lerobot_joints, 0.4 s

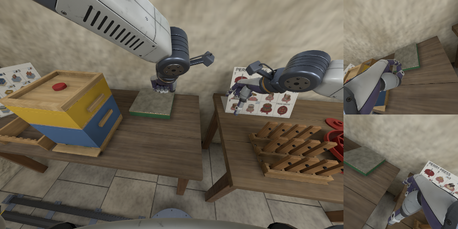R joints 139 69 -129 125 82 -56 65, 500 -250 309, 2 25 -97, 100 -5 1, 72, tips 15 -13 123, 15 104 124, 6 43 74, -10 40 66, -22 39 60. L joints 157 -1 -138 110 114 -49 100, 492 15 338, 0 0 -100, -96 -29 0, 0, tips 33 -78 94, 29 -110 121, 5 -40 64, -10 -37 59, -22 -38 54. Torso joints 665. Base. Head 0 46. Camera 131 0 618, 70 0 -72, 0 -100 0
{"right_j1.pos": 139.2, "right_j2.pos": 69.5, "right_j3.pos": -128.9, "right_j4.pos": 124.6, "right_j5.pos": 81.8, "right_j6.pos": -55.9, "right_j7.pos": 64.9, "right_grip.pos": 74, "right_thumb_x.pos": 15.3, "right_thumb_y.pos": -12.5, "right_thumb_z.pos": 122.9, "right_index_x.pos": 15.3, "right_index_y.pos": 104.5, "right_index_z.pos": 124.1, "right_middle_x.pos": 6.5, "right_middle_y.pos": 43.5, "right_middle_z.pos": 74.2, "right_ring_x.pos": -10.2, "right_ring_y.pos": 40.1, "right_ring_z.pos": 65.7, "right_little_x.pos": -21.7, "right_little_y.pos": 38.7, "right_little_z.pos": 59.8, "left_j1.pos": 156.9, "left_j2.pos": -1.4, "left_j3.pos": -137.7, "left_j4.pos": 110.2, "left_j5.pos": 114.0, "left_j6.pos": -48.8, "left_j7.pos": 99.8, "left_grip.pos": 0, "left_thumb_x.pos": 33.0, "left_thumb_y.pos": -78.4, "left_thumb_z.pos": 94.2, "left_index_x.pos": 29.0, "left_index_y.pos": -109.8, "left_index_z.pos": 121.2, "left_middle_x.pos": 5.2, "left_middle_y.pos": -40.1, "left_middle_z.pos": 64.0, "left_ring_x.pos": -10.1, "left_ring_y.pos": -37.1, "left_ring_z.pos": 59.1, "left_little_x.pos": -22.1, "left_little_y.pos": -37.6, "left_little_z.pos": 54.4, "t1.pos": 664.8, "forward.pos": 0.0, "left.pos": 0.0, "turn_left.pos": 0.0, "pan.pos": 0.1, "tilt.pos": 45.9}

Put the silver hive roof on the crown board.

{"right_j1.pos": 139.6, "right_j2.pos": 69.4, "right_j3.pos": -128.6, "right_j4.pos": 124.4, "right_j5.pos": 82.5, "right_j6.pos": -56.3, "right_j7.pos": 64.6, "right_grip.pos": 75, "right_thumb_x.pos": 15.1, "right_thumb_y.pos": -12.5, "right_thumb_z.pos": 123.0, "right_index_x.pos": 15.7, "right_index_y.pos": 105.5, "right_index_z.pos": 123.8, "right_middle_x.pos": 6.5, "right_middle_y.pos": 43.5, "right_middle_z.pos": 74.2, "right_ring_x.pos": -10.2, "right_ring_y.pos": 40.2, "right_ring_z.pos": 65.8, "right_little_x.pos": -21.4, "right_little_y.pos": 38.7, "right_little_z.pos": 59.8, "left_j1.pos": 157.1, "left_j2.pos": -1.1, "left_j3.pos": -137.5, "left_j4.pos": 109.9, "left_j5.pos": 114.4, "left_j6.pos": -49.3, "left_j7.pos": 99.1, "left_grip.pos": 0, "left_thumb_x.pos": 32.6, "left_thumb_y.pos": -78.5, "left_thumb_z.pos": 94.7, "left_index_x.pos": 29.1, "left_index_y.pos": -109.6, "left_index_z.pos": 121.2, "left_middle_x.pos": 5.1, "left_middle_y.pos": -39.5, "left_middle_z.pos": 64.8, "left_ring_x.pos": -10.2, "left_ring_y.pos": -37.3, "left_ring_z.pos": 58.9, "left_little_x.pos": -21.9, "left_little_y.pos": -37.5, "left_little_z.pos": 54.3, "t1.pos": 621.0, "forward.pos": 0.0, "left.pos": 0.1, "turn_left.pos": 0.0, "pan.pos": 0.1, "tilt.pos": 45.9}
